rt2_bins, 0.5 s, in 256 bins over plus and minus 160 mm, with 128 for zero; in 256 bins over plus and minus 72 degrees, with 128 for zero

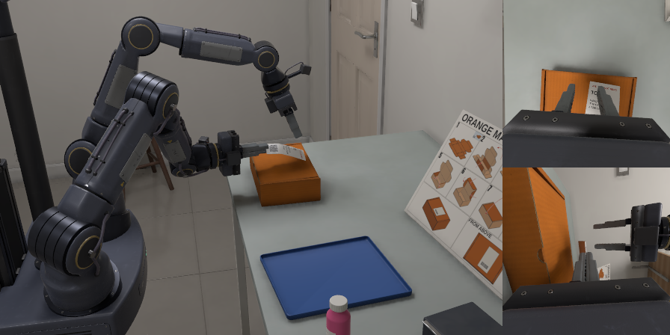R 508 224 120, 98 20 -3, 3 0 100, 0. L 601 254 152, 34 0 -94, 1 -100 0, 39. Base. Camera 339 -1226 733, 8 91 -42, 99 -12 -6

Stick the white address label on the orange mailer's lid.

0 129 126 128 128 128 128 255 128 128 128 128 128 128 164 128 128 128
